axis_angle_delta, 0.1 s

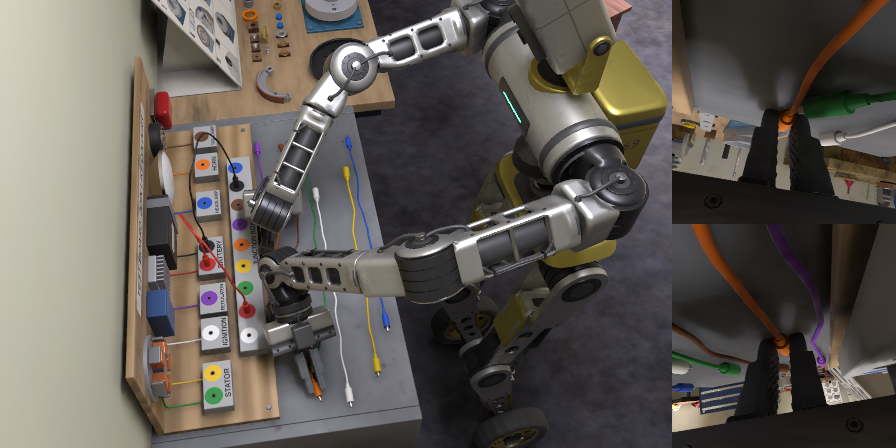R 507 -160 16, -12 -73 -67, 99 -16 0, 10. L 521 263 16, -8 74 -67, -99 -12 0, 10. Base. Camera 600 775 1174, -14 -58 -81, -97 24 -1

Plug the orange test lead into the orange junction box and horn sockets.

right position: -0.2 -0.1 1.3; rotation: 0.72 -0.55 -0.43 3.7; gripper: 0.0
left position: -0.2 0.0 1.3; rotation: -0.80 -0.48 0.36 3.5; gripper: 0.0
base: 0.0 0.0 0.0
